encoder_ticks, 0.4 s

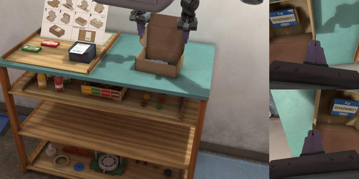R joints 62 26 -86 92 -75 -31 130, 459 -87 181, 14 5 -99, -35 94 -1, 2. L joints 60 36 -86 99 -73 -32 133, 447 148 180, 15 -3 -99, 25 97 1, 2. Torso joints 714. Base. Camera -1023 -435 860, 77 32 -55, 40 -92 2
2750,2344,1068,3099,1200,1690,3522,2,2735,2453,1074,3176,1212,1685,3556,2,714,0,0,2048

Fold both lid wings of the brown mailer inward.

2685,2341,1047,3186,1246,1478,3792,0,2678,2438,1044,3252,1256,1472,3834,0,714,0,0,2048
